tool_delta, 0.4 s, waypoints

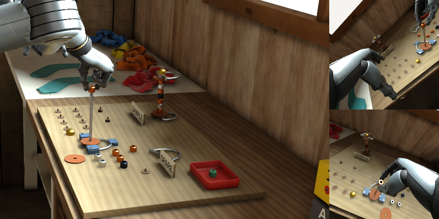R -168 428 1449, -18 94 29, 95 8 31, 6, tips 17 30 123, 25 60 125, 6 45 64, -14 43 56. L -341 389 1656, -1 100 0, -97 -1 -23, 96, tips 17 13 122, 29 -106 123, 6 -107 125, -18 -107 121. Base. Camera 630, 2 32 95, 100 -7 0

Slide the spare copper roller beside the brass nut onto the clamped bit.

R499501502500500500494t502510497i499491496m500500500r500500500 L500500500
